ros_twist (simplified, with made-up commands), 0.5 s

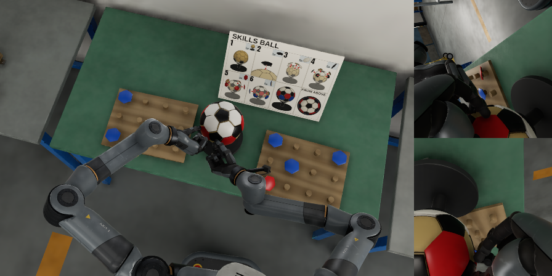R 543 98 978, 83 55 8, -20 44 -88, 3, tips 17 33 123, 25 61 124, 6 44 73, -13 40 65. L 574 151 973, 71 -48 -51, 67 68 30, 20, tips 16 -22 124, 26 -71 125, 6 -45 64, -14 -43 57. Base. Camera 103 66 2334, 32 5 -95, 14 -99 0

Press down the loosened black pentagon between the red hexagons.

right_twist: {linear: {x: -0.003, y: 0.002, z: -0.001}, angular: {x: -0.02, y: -0.13, z: -0.04}}
right_gripper: {position: 0.003}
right_thumb: {thumb_x: 0.000, thumb_y: 0.000, thumb_z: 0.000}
right_index: {index_x: 0.000, index_y: 0.002, index_z: 0.000}
right_middle: {middle_x: 0.000, middle_y: 0.000, middle_z: -0.001}
right_ring: {ring_x: 0.000, ring_y: 0.000, ring_z: 0.000}
left_twist: {linear: {x: 0.000, y: 0.000, z: 0.000}, angular: {x: 0.00, y: 0.00, z: 0.00}}
left_gripper: {position: 0.005}
left_thumb: {thumb_x: -0.002, thumb_y: 0.016, thumb_z: 0.002}
left_index: {index_x: 0.000, index_y: -0.014, index_z: 0.005}
left_middle: {middle_x: 0.000, middle_y: 0.000, middle_z: 0.000}
left_ring: {ring_x: 0.000, ring_y: 0.000, ring_z: 0.000}
cmd_vel: {linear: {x: 0.000, y: 0.000}, angular: {z: 0.000}}
